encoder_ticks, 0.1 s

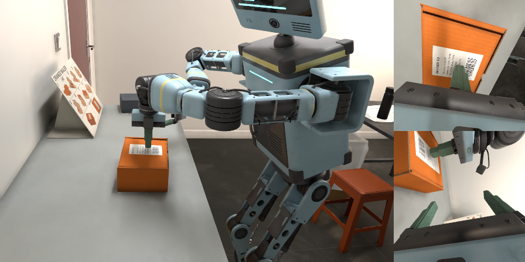R joints 100 64 -120 139 140 59 -159, 459 -182 174, 91 40 -8, 7 3 100, 110. L joints 105 4 -91 70 87 -88 -35, 526 -20 111, 0 1 -100, -98 19 0, 0. Torso joints 471. Base. Camera 689 964 594, -30 -87 -39, -95 29 8
3183,2779,684,3633,3646,2720,237,110,3240,2097,1015,2845,3042,1043,1651,0,471,0,0,2048

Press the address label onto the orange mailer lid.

3183,2779,685,3631,3646,2719,238,110,3240,2126,1001,2923,3044,1055,1701,0,470,0,0,2048
